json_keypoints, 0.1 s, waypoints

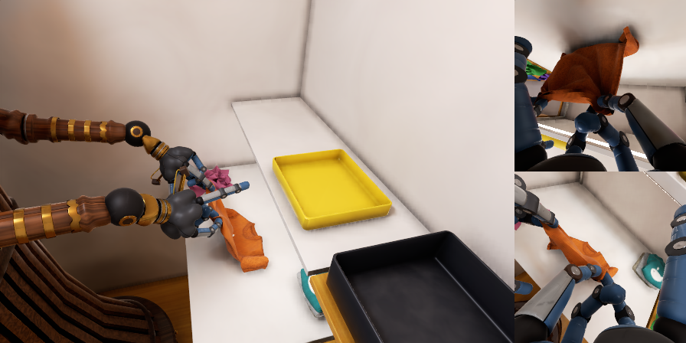R 503 -68 1006, 73 27 -63, 13 -96 -26, 1, tips 0 -10 179, 146 0 158, 1 11 178, 26 0 113. L 520 95 991, 66 -41 -63, -15 75 -64, 1, tips 0 6 176, 139 0 161, -1 -15 181, 26 0 113. Camera 395 -660 1615, 30 75 -59, 94 -35 3
{"right": {"points": [415.6, -99.9, 1081.6, 501.9, -57.4, 1009.0, 504.6, -77.9, 1003.4], "thumb": [0.0, -10.3, 178.9], "index": [145.8, 0.0, 157.8], "middle": [1.3, 10.7, 178.3], "ring": [25.6, 0.0, 113.3]}, "left": {"points": [440.5, 143.4, 1066.7, 518.5, 102.4, 984.6, 521.6, 86.7, 998.0], "thumb": [0.0, 5.9, 176.0], "index": [139.4, 0.0, 160.8], "middle": [-0.5, -14.6, 180.6], "ring": [25.9, 0.0, 113.4]}}

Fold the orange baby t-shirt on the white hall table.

{"right": {"points": [391.4, -100.0, 1068.9, 470.5, -56.9, 989.0, 472.8, -76.0, 983.4], "thumb": [0.0, -3.3, 174.3], "middle": [0.2, 5.6, 175.2], "ring": [25.7, 0.0, 114.1]}, "left": {"points": [411.8, 144.4, 1049.8, 486.8, 103.3, 965.0, 490.1, 88.2, 977.6], "thumb": [0.0, 2.9, 174.2], "index": [139.9, 0.0, 160.0], "middle": [0.0, -6.2, 176.4], "ring": [25.3, 0.0, 113.4]}}
